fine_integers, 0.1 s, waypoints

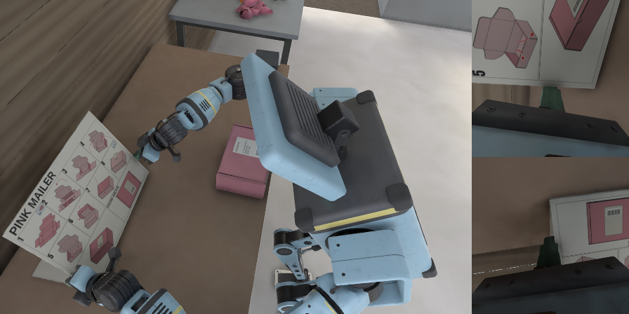R 707 -200 841, 70 -1 -71, 0 100 -1, 0. L 778 230 840, 77 -26 -58, -54 21 -82, 0. Base. Camera 396 542 1762, -3 -64 -77, -100 -2 6
70664,-19981,84138,-48,23650,-94,0,77833,23024,83998,-13671,19637,-9971,0,0,0,0

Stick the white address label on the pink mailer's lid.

68742,-21418,84246,145,23657,-70,0,76712,20576,84207,-13491,19873,-10222,1,19,43,5
